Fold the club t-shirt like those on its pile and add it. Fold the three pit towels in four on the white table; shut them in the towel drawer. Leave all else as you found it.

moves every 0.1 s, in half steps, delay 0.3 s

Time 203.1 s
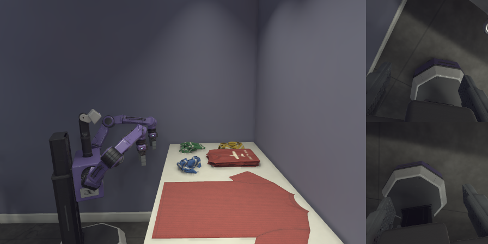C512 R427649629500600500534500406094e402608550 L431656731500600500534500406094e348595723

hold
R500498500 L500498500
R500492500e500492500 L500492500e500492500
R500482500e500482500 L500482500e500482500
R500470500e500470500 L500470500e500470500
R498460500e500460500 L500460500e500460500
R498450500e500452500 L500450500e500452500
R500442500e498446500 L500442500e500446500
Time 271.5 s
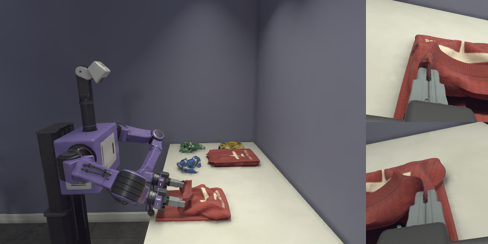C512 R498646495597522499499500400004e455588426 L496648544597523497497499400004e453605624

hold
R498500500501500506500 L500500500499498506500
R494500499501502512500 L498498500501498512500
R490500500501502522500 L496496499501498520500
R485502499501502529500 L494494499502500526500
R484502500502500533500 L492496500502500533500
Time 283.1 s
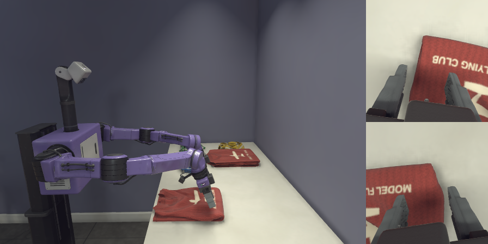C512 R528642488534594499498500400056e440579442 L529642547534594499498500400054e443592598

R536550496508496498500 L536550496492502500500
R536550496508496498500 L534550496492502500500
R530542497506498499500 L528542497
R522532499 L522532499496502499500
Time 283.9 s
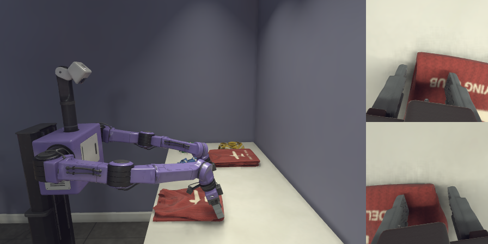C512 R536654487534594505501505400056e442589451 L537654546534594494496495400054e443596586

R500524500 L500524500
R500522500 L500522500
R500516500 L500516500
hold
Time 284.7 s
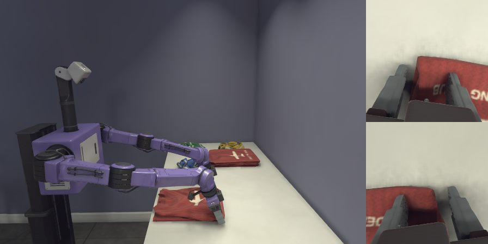C512 R537661487535594506501507400056e442592453 L538661546534594493496494400054e443598582

R500504500498500500491 L500504500500500500493
R501504504 L500504498
R501504506498500500488 L499504494500500502492
R501504506 L501504494
R499506506500500500490 L500504492502500501490
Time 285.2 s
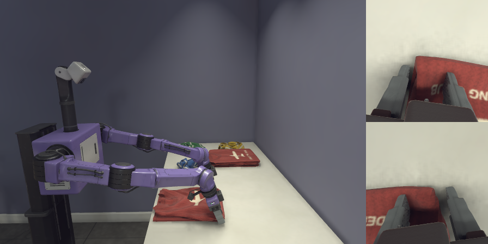C512 R537661488535594507501507400047e442592453 L538661546535594492496493400047e443598583

R500506508500500500490 L500504492502500500490
R500506508500500500492 L500504492502500500492
R500504510 L500504492
R502506508498500500492 L500506492500500500492
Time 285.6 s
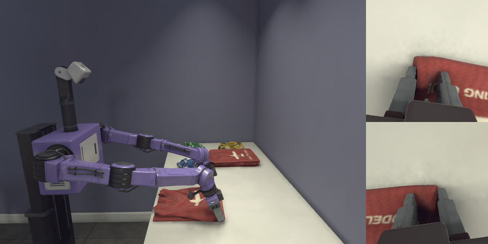C512 R537661489535593507501507400030e442592454 L538661545534594492496493400030e443598581

R500506510 L500506490
R500506508499500502493 L502506491500500502492
R500506510 L502506491
R502506508 L502506491
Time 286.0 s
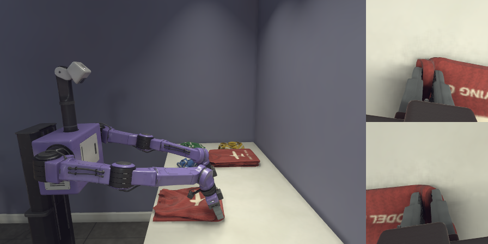C512 R537660490535593507501507400015e442592455 L538660543535594492496493400016e443598580

R502506508
L501506494
R501506504500500500500
hold
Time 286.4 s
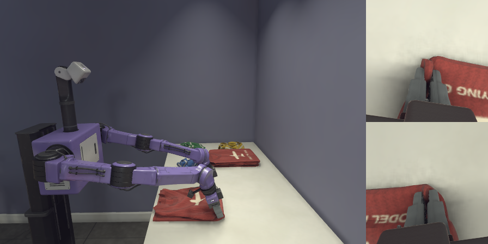C512 R537660492535594506501506400008e442592457 L538660542534594493496494400009e442597577

hold
L500506498500500500500
hold
hold
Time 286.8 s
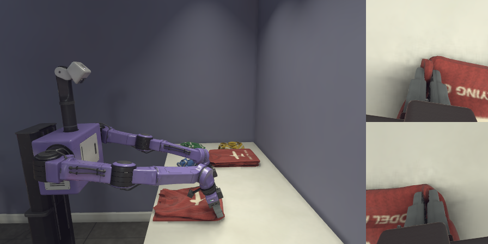C512 R537660492535594506501506400008e442592457 L538660542534594493496494400009e442597576

hold
hold
R494488501499500494500e496492468 L496488499503498493500e503508547
R484466500495502487500e496474439 L485466499503498487500
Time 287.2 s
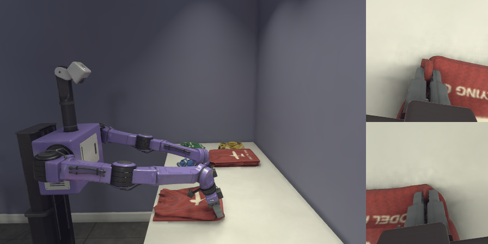C512 R537660492535594506501506400008e442592457 L538660542534594493496494400009e442597577

R469438499493502481500 L472438503506496480500
R457414500492504477500 L456416504507496476500
R447402500492504477495 L446402505507496476500e493468607
R442400499494504477500 L441398504505498476500e491466591
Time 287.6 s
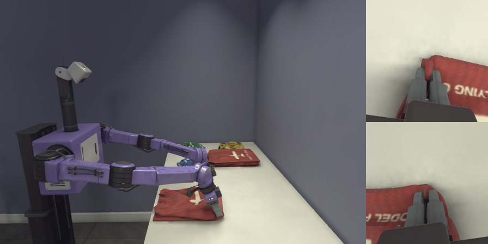C512 R536659492537593505501505400007e442591453 L537659541537593494496495400008e443598583

R442400499494502477500 L443400503503498477500e487468577
R442402499496502476500e466444436 L443402503503498477500e486468569
R440402500499500478500e464450443 L441400504501498477500e481464560
R438402500499500480500e463454447 L439400504501500479500e484462555
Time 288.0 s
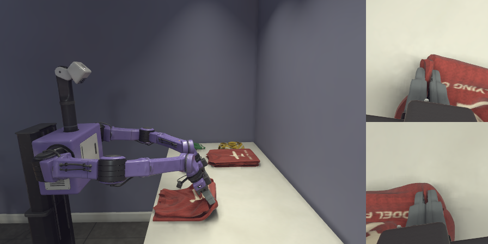C512 R529644492550587500499501400004e439579439 L530644542550587498498499400007e442594601

R439400502499500480500e462454453 L437400505501500479500e483462549
R439402502499500480500e464456459 L437402505500500482500e484462543
R439402502500500482500e463458464 L439402504500500482500e482462537
R441400502498500482500e463460468 L439400504500500482500e483460533
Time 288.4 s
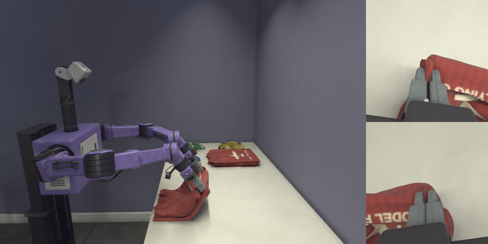C512 R518626492562579499499500400004e433570429 L519626542562579499498500400007e440588612

R441398502498502482500 L441398504502500481500e483458531
R445396503499502480500 L443396503499498480500e485456522
R449396502499502480500 L448394506500498482500e484456520
R451394503500500482500 L452392505500500482500e485458516
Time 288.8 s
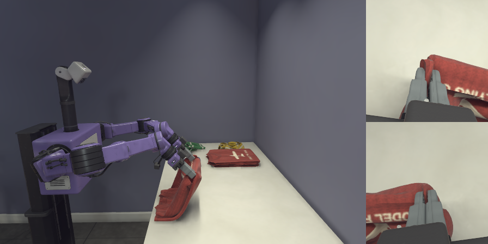C512 R507610493570571499499500400004e427563422 L509610543570571499498500400007e437582619

R454392505498500484500 L454392507500500484500e484452512
R456392506499500486500 L456392506501500485500e484450510
R459392508499500486500 L459390510501498485500e483450508
R461392509499500486500 L462390511501500485500e483452506
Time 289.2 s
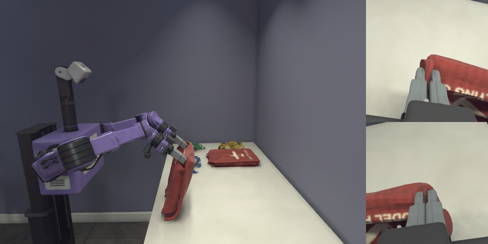C512 R499592493578563499498500400004e421557418 L500592544578563498498500400007e434575623

R464390513499500486500 L463390511501500485500e483456506
R468392514499500486500 L468392512501500485500e482456504
R474408512499500488500 L476410510499500488500e486464501
R483432508500500490500 L485432508500500490500
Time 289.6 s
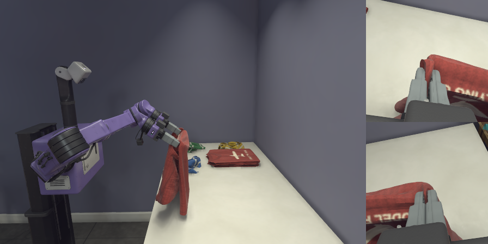C512 R493576494582557499498500400004e416550417 L494576545582557499498500400007e431567625

R491460504 L493460504
hold
hold
hold
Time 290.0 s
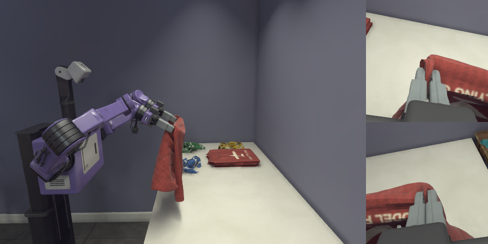C512 R488560496586550499498500400004e413544419 L489560546586550498498500400007e429560625

hold
hold
hold
hold
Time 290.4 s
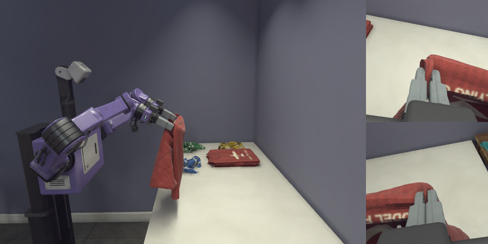C512 R488558497587550499498500400004e412544419 L489558547587550498498500400007e428559625

hold
hold
hold
hold
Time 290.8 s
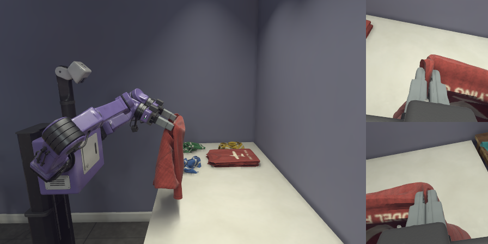C512 R488558497587550499498500400004e412544419 L489558547587550498498500400007e428559625

hold
hold
hold
hold
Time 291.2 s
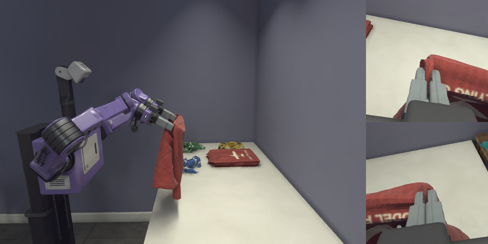C512 R488558497587550499498500400004e412544419 L489558547587550498498500400007e428559625

hold
hold
hold
hold
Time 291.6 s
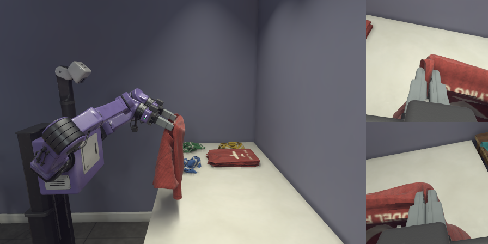C512 R488558497587550499498500400004e412544419 L489558547587550498498500400007e428559625

hold
hold
B500500504
B500500512
B500500523
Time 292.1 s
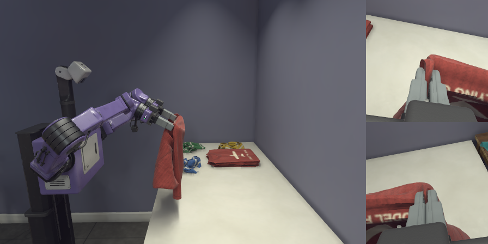C512 R488558497587550499498500400004e412544419 L489558547587550498498500400007e428559625

R501500504 L499498504 B500500532
B500500540
L499498504500498500500 B500500547
L499500502 B500500554
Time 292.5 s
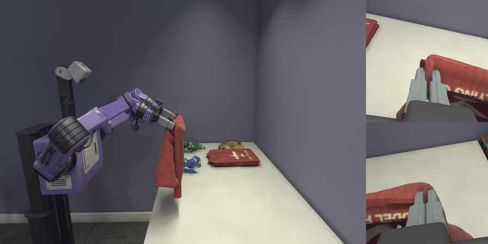C512 R489558501587550502502500400004e416544421 L488558551587550501501500400007e425559628

R498498500 B500500560
R499498502 L499500502 B500500566
B500500571
B500500575
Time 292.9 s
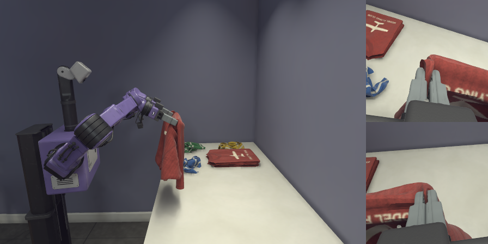C512 R491558520586550513515500401004e429544431 L483558570586550514516500401007e410559636

B500500579
B500500581
B500500582
B500500582
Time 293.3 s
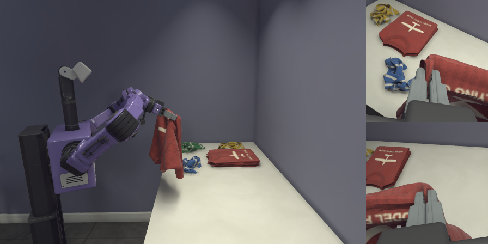C512 R488558553580550533539500408004e447543449 L469558600580550534539500408007e385559646

B500500581
R498500500500498500500 B500500579
B500500577
B500500573
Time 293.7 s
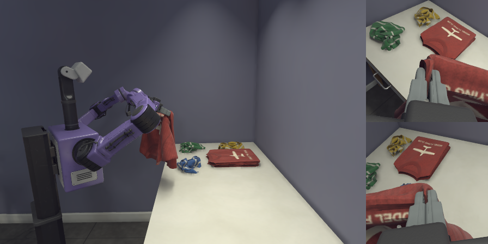C512 R479558582571550550558500418004e463543475 L450558623570550550558500419007e354559650

R500498498 B500500568
B500500562
B500500556
B500500549
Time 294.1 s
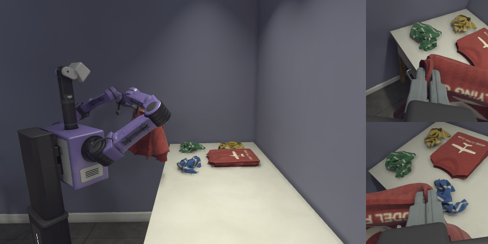C512 R460558612555550567577500436004e472543501 L422558644555550567577500436007e326559647

R501500498 B500500541
L501498498 B500500533
B500500524
R503500497 B500500515
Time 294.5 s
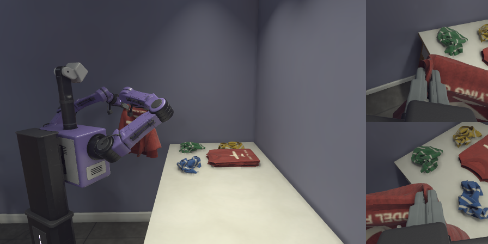C512 R444558628544550575586500450004e474543522 L401558654544550575586500449007e305559640

R503500495 L503500497 B500500507
B505500501
B515500499
B527500499
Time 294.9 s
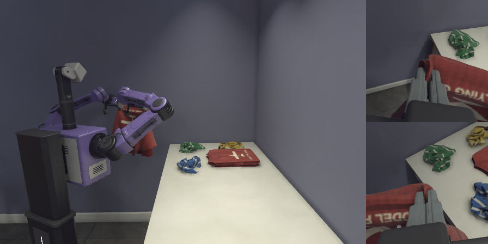C512 R438558634539550577589500455004e474544531 L393558657539550577589500455007e296559636

B538500500
R505504511 B548500500
B556500500
B561500500
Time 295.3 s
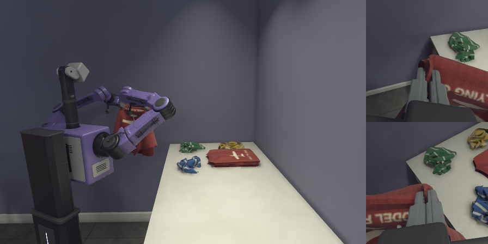C512 R441558639539550578589500455004e477544537 L397558662539550578589500455007e299559641

B564500500
B565500500
B565500500
B562500500
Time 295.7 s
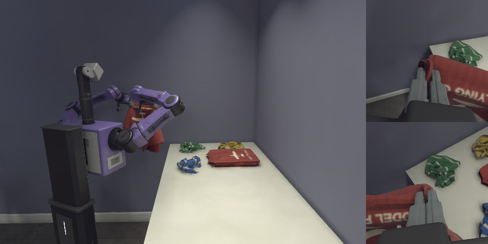C512 R452558663539550577589500455004e487544557 L408558685539550578589500455007e309559662

B556500500
B549500500
B540500500
B529500500
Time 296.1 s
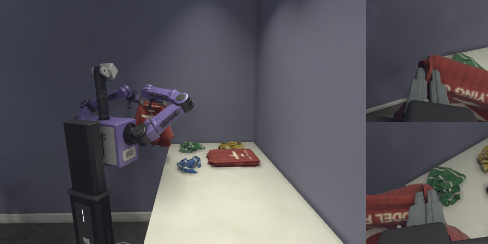C512 R465559688539550577589500455004e500544582 L420559711539550577589500455007e322559687

B518500500
B508500499
B503500494
B506500486
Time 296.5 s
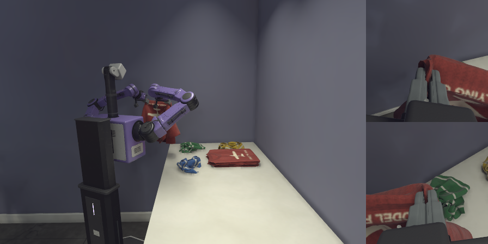C512 R472559702539550577589500455004e508544598 L428559725539550577589500455007e330559703

B512500475
R507504504500502500500 B517499465
L508504508 B521499456
B525499449
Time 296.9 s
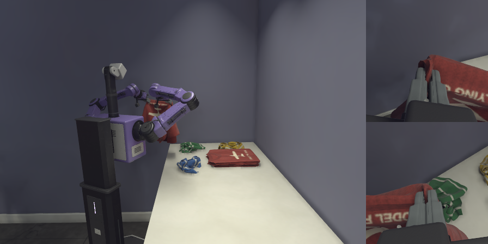C512 R475558701541550577588500453004e509544599 L431558725541550577588500453007e333559707

R501498496 L503498497500502500500 B528498442
B531498435
B533498431
B536497426
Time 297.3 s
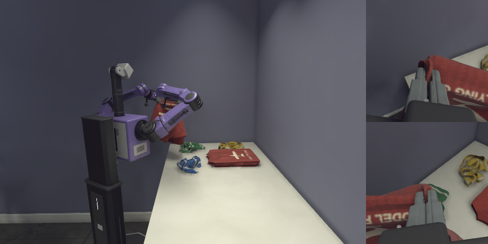C512 R492559698550550571582500442004e513543591 L451558727549550571582500443007e352559720

B538497421
L501500496 B539497421
R501500496 B538497421
B538497420
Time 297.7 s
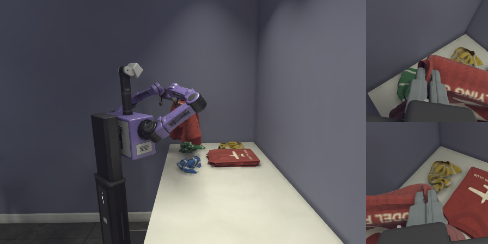C512 R519558685564550559568500426004e518544577 L486558723564550558567500426007e387559737

B538497423
L500498498 B536497426
B534497429
B532498435
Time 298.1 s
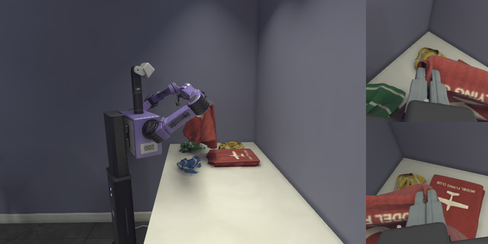C512 R550558662577550539545500411004e519544560 L528558707577550539545500411007e431559747

R498498499 B529498442
L496498501 B525498448
B521498455
B517499466
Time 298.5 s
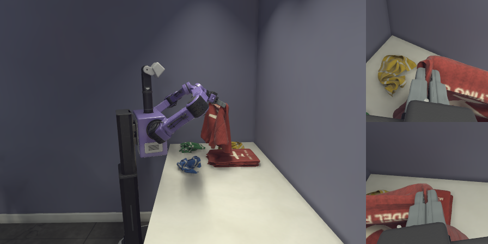C512 R569559639584550522526500403004e517544545 L556558687584550522525500403007e472559747

R496498501 B513499475
R497498503 L495498503 B508499483
R497498505 L495498505 B503499491
hold
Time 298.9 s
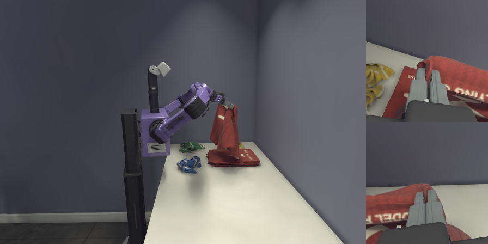C512 R577559623586550512514500401004e514544536 L571558673586550512513500401007e497559742

hold
hold
hold
hold
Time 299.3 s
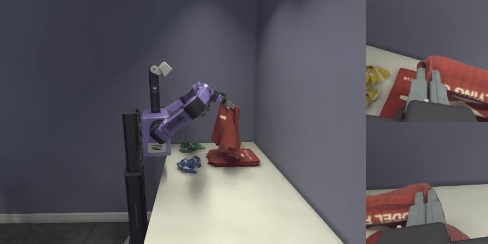C512 R578558621586550510511500401004e513543535 L573558671586550510511500401007e502559741

hold
hold
B500500500
hold
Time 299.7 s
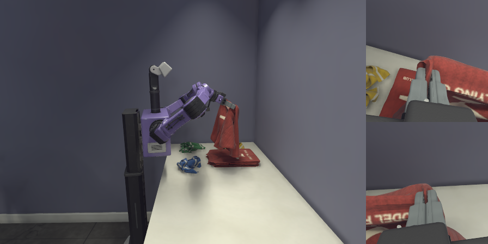C512 R578559621586550510511500401004e513543534 L573558671586550509511500401007e502559741

hold
hold
hold
hold
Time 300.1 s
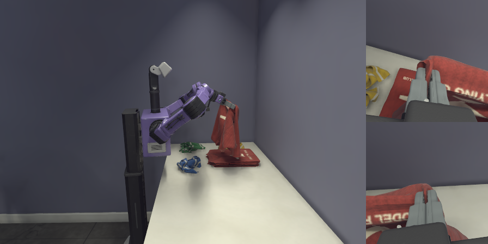C512 R578558621586550510511500401004e513543534 L573558671586550509511500401007e502559741

hold
hold
hold
hold
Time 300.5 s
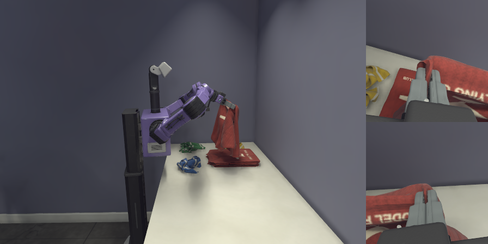C512 R578558621586550510511500401004e513543534 L573558671586550509511500401007e502559741

hold
hold
hold
hold
